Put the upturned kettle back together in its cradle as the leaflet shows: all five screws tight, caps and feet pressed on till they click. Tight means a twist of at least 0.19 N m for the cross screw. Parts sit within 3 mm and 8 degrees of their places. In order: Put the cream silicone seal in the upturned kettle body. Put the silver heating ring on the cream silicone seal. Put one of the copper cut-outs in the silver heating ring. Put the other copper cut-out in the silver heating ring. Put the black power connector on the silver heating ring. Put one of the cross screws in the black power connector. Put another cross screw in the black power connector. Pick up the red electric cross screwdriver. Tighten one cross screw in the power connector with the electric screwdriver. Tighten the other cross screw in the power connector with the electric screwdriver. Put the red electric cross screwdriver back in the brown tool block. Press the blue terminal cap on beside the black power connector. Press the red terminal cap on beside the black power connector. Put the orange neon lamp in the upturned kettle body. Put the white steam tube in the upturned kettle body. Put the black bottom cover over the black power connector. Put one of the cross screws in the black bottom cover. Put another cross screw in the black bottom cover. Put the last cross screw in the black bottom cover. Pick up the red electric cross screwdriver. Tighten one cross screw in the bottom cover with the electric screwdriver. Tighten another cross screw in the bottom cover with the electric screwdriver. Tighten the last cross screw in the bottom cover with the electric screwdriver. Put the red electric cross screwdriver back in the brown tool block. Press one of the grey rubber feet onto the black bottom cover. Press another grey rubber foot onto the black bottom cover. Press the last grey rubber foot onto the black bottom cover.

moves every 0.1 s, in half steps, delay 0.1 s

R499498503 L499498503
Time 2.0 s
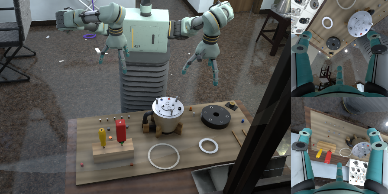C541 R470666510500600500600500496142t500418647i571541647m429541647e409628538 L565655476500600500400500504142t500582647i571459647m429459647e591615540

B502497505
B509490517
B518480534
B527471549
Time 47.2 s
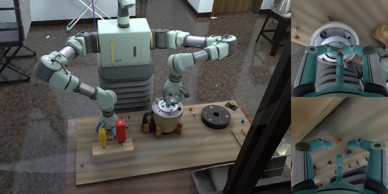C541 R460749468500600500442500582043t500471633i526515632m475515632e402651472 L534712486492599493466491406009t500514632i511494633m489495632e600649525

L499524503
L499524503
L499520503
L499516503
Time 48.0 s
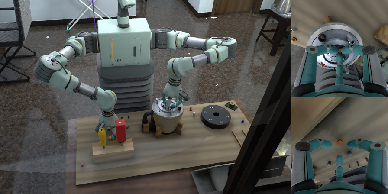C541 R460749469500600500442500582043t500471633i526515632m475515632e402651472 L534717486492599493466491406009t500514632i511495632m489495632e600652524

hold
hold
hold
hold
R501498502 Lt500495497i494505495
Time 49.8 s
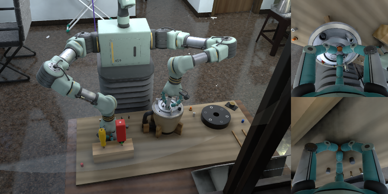C541 R460757469500600500442500582010t500487631i511506632m488506632e403657471 L534713486492599493466490406017t500517632i514493632m486493632e600650525

L498474501
R498500501 Lm500499500
hold
hold
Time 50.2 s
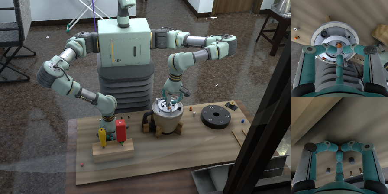C541 R460757469500600500442500582010t500487631i511506632m488506632e403657471 L534711486492599493466491406017t500517632i514492632m486492632e600648525

hold
R498484501 L508484505t500504500i504497500m496498500
R498466501 L519472512t500513501i511493500m489493500
R499432503t500502499 L551468525502500499500
R500402504i496498497e489430516 L581476541
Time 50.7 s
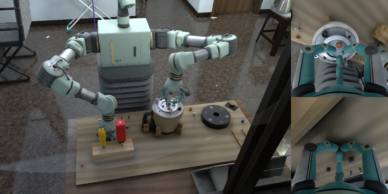C541 R460755468500600500442500582010t500487632i511506632m489506632e402655471 L536708486492599493466491406032t500525633i521488632m479488632e602647528

R505374504 L608492555502500496500t500502499m496498500
R511360507 L621504561
R518354510500498500500 L627514562502500496500
R524354511t500503498i495497497m506498496 L629518562
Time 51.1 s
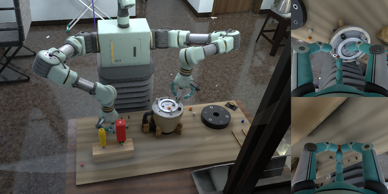C541 R462733469501600500442501582010t500487632i511506632m489506632e400641475 L555708496493600494466492406043t500530632i525485632m474485632e611650546

R533358515501496502500t500504498i495497496 L628522561504500495500
R544362517i494496496m507497496 L627526562
R560370524501496502500 L627528562504500495500
R575378528500494500500t500503498i496498497m504498497 L625532563
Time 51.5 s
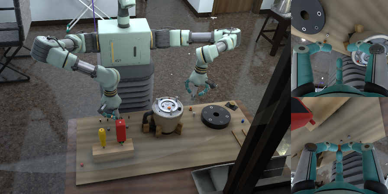C541 R467714471500600500441500581009t500487632i511506632m489506632e403628480 L572711504494600495466494406043t500530632i525485632m474485632e618658566

R592394534500494500500e579438521 L625534563502500496500
R607412539500492500500e596448517 L624536561502500496500
R619436543500492500500e615464513 L624538561504500495500
R628460545500490500500e624480509 L624540561
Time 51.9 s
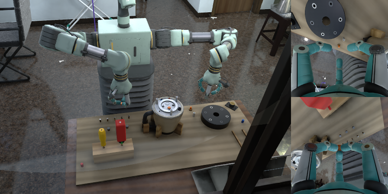C541 R481698476500600500438500579009t500487632i511506632m489506632e416619483 L592717514496600496466495406043t500530632i525485632m474485632e619667583

R631484547502490499500 L624542561504500495500
R634502548502490499500 L621546561
R634520548501490497500 L620550559501500494500e487536562
R631534547499492498500 L617554558501500494500e488532555
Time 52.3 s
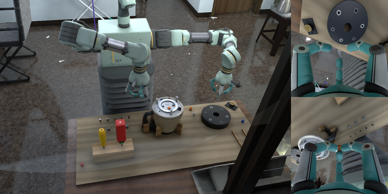C541 R502696483499600500434499575009t500487632i511506632m489506632e436619485 L611724523497600498466497406043t500530632i525485632m474485632e617674595

R626546546499492498500 L615558558e489526542
R619554543499492498500 L608564555504498495500e491518531
R605558538499492498500 L591566547e494512520
R587556533 L573564537e496510509
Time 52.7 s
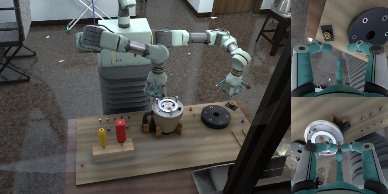C541 R524704491500600500430500572009t500487632i511506632m489506632e456625487 L631735533499600500466499406043t500530632i525485632m474485632e615677602

R562548523499496498500 L547556525501500497500e498510504
R540536518 L527544516
R521522510 L511526510
hold
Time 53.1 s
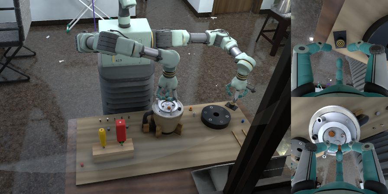C541 R532711494500600500429500571009t500487632i511506632m489506632e465631489 L637743536499600500466500406043t500530632i525485632m474485632e615679603

hold
L498498501
hold
hold
hold
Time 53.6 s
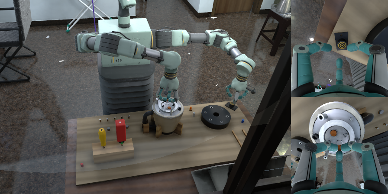C541 R533712494500600500429500571009t500487632i511506632m489506632e465631489 L638744536500600500466500406043t500530632i525485632m474485632e615679603

hold
hold
hold
R494498502 L496496500
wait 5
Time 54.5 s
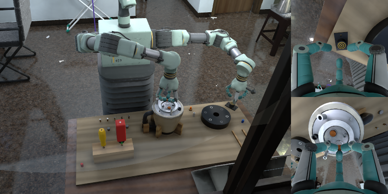C541 R532712494500600500429500571009t500487632i511506632m489506632e465631489 L637744536500600500466500406043t500530632i525485632m474485632e615679603

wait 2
R499506503
R499514503
R499522503
R498522501
R498520501t500503497i497497498m504498498
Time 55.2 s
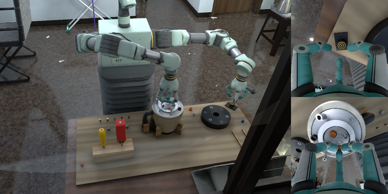C541 R533715494500600500429500571009t500487632i511506632m489506632e466633489 L637744536500600500466500406043t500530632i525485632m474485632e615679603

R497516502
R497510502
hold
hold
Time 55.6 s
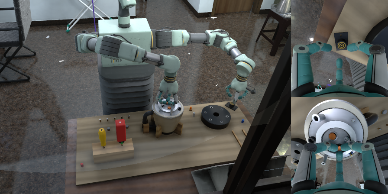C541 R533717494500600500429501571009t500487631i512505632m489506632e466634488 L637744536500600500466500406043t500530632i525485632m474485632e615679603

Rt500504498i495497497m504497497
Rt500505497i494497496m505497496
Rm505496496
hold
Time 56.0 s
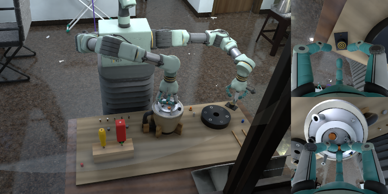C541 R533717494500600500429501571009t500487632i511505632m489506632e466634488 L637744536500600500466500406043t500530632i525485632m474485632e615679603

hold
Rt500503498i497499498m503498498 L492520498
R498498501t500501500i499500500m501500500 L487546494
Rt500498500i501501500m499501500 L486560492
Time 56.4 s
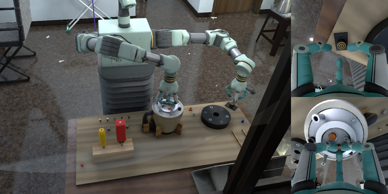C541 R533717494500600500429501571010t500487632i511505632m489506632e466634488 L637747536500600500466500406043t500530632i525485632m474485632e615679602

R498496501t500497500i503501500m497502500 L491556496e508484479
L494536499
Ri502502500 L497518502
hold
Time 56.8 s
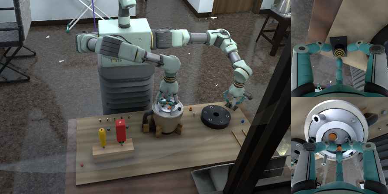C541 R533717494500600500429500571016t500484632i514507632m486508632e466634488 L636754535500600500467500406043t500530632i525485632m474485632e616677600

Rt500499501
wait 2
Lt500495500i493504500m507504500
Lt500491500i491505500m510506500
Lt500494500i496502500
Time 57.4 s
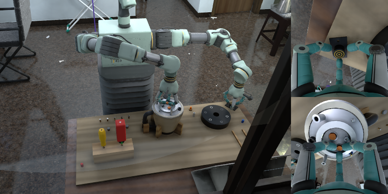C541 R533717494500600500429500571017t500483633i514508632m486508632e466634488 L636754535500600500466500406037t500527632i522487632m477487632e616677600

Lt500497500i496502500m504502500
Lt500502500i499501500m501500500
Lt500499498i494503497m504502497
Lt500496497i491505495m508505495
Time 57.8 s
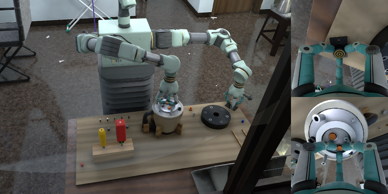C541 R533717494500600500429500571017t500483633i514508632m486508632e466634488 L636754535500600500466500406029t500524632i519489633m481489633e616677600

Li492504495
Lm507503496
L497496502i494503496
hold
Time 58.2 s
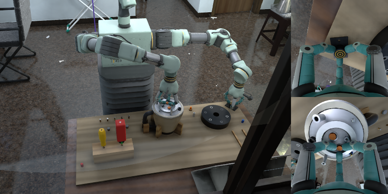C541 R533717494500600500429500571017t500483633i514508632m486508632e466634488 L636755535500600500466500406026t500523631i518490632m482490632e616677600

hold
L498480501
R497496502 L493462500
L470438490500494500500
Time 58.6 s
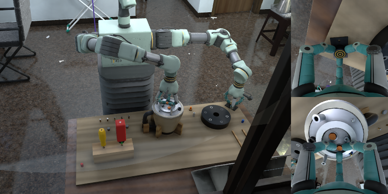C541 R533717494500600500429500571017t500483633i514508632m486508632e466634488 L636754535500600500467500406026t500523631i518490632m482490632e615677601

R497492502 L441424478500486500500
R498478504 L412414466500476500500
R493460500 L392412457500472500500
R471444492 L383412453500470500500
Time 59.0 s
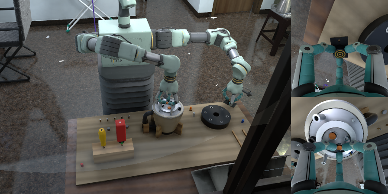C541 R533714494500600500429500571017t500483633i514508632m486508632e466633489 L625741530500600500476500403026t500523631i518490632m482490632e616675600

R444438479 L377414452500468500500i492504496m508504496
R412444466 L376418453500468500500t500495497i491504495m509505495
R390452456 L375420452500468500500t500494497i490505494m510505494
R375462452 L374422450501468502500t500497499i494503497m506503497
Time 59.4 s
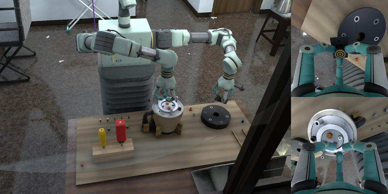C541 R525707491501600499429501571017t500483633i514508632m486508632e454626486 L609730523500600499490499400025t500523631i518491632m483490632e618672592

R369466450 L374422450501466502500i493503496m507503496e505450402
R368470449 L372424451501466502500i494503497m506503497e500442391
R368472449 L372426451500466500500e494430386
R367474447 L372430451500466500500
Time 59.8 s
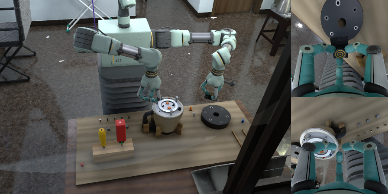C541 R503701481501600499429501571017t500483633i514508632m486508632e434622482 L587717513500600500510500401026t500523632i518491632m482490632e619663576

R366474450 L369432450500464500500
R365474448 L366436450501464502500t500496498i493503496m507503496
R368474449 L365440448501464502500
R368474449501500502500 L365444448501464502500i494503497m506503497
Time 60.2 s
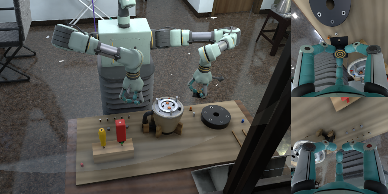C541 R482698472501600499429501571017t500483633i514508632m486508632e414620482 L567707505501600500529500404026t500523632i518491632m483490632e615652556

R368474449 L364450446500464500500i493503496m507504496
R369476450 L363460447498464501500
R372478451 L363474447498464501500i494503497m506503497e419466369
R385480457 L378500454499468503500
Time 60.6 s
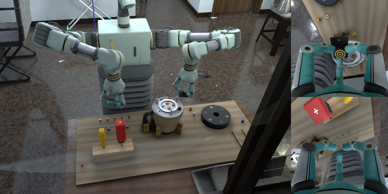C541 R465694464500600500429500571017t500483633i514508632m486508632e397620486 L549701497501600500544500410026t500523632i518491632m482490632e605645534

R403482462 L401524463499474503500
R425486472 L434538478501482502500i493503496m507503496
R447488479 L464540487
R468492490 L485528495i494503497
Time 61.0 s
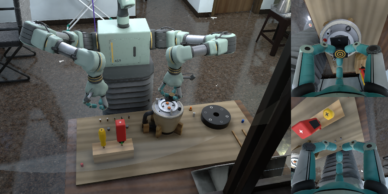C541 R449692457500600500429500571017t500483633i514508632m486508632e387621489 L534705490500600501557500418026t500523632i518491632m482490632e597646522

hold
L499504503498500501500m506503497
hold
hold
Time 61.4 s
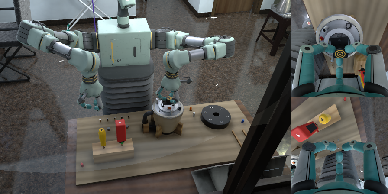C541 R447692457500600500429500571017t500483633i514508632m486508632e386621490 L533708490500600501557500418026t500523632i518491632m483490632e597648521

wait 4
R501498502 L499498503
hold
hold
R501498502 L501498502
hold
hold
L499498503
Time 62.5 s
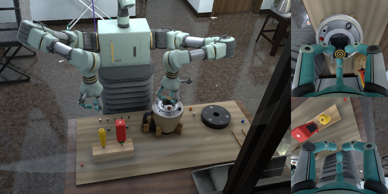C541 R448692457500600500429500571017t500483633i514508632m486508632e386621490 L534708490500600500557500418026t500523632i518491632m482490632e597648521

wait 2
L498506504499498498500
L499514506498496497500
L499522506
L499522506499496498500
L499520503
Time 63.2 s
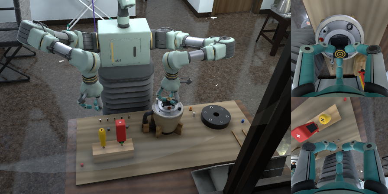C541 R448692457500600500429500571017t500483633i514508632m486508632e386621490 L534710490501600500559499419026t500523632i518491632m482490632e597649520

L499516503
hold
hold
hold
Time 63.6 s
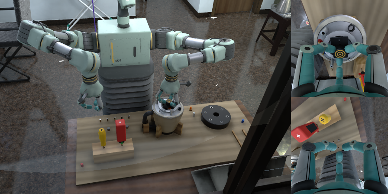C541 R448692457500600500429500571017t500483633i514508632m486508632e386621490 L534713490501600500559499419026t500523632i518491632m483490632e597651520

hold
hold
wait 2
Lt500498499i497501499m503502499
L499496503t500499500i499500500m501500500
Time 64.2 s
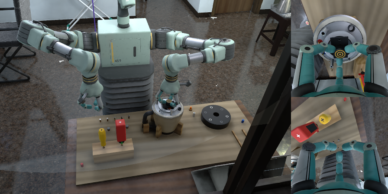C541 R447692457500600500429500571017t500483633i514508632m486508632e386621490 L534713490501600500559499420026t500523632i518491632m482490632e597651520

Lt500502500i501499500m499499500
L499494503t500503500i502499500m498499500
L499478503t500504500i503498500m497498500
L495460503t500506500i506496500m493496500
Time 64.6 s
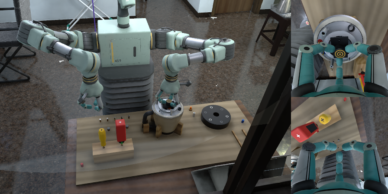C541 R448692457500600500429500571017t500483633i514508632m486508632e386621490 L534712491501600500559499419032t500526632i520489633m480489632e597650520

L474446504500504500500t500503500
L445450511500510500500
L411474516500518500500t500500501
L385506523502522499500
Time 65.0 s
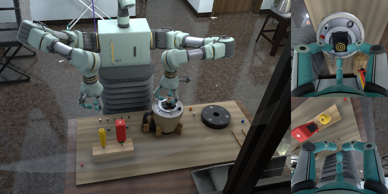C541 R448692457500600500429500571017t500483633i514508632m486508632e386621490 L530706491501600499557499418042t500529632i525486633m475485633e592646517

L370532526502524499500
R499498503 L362546526500524500500
L361554527501524502500
L364558529499526503500
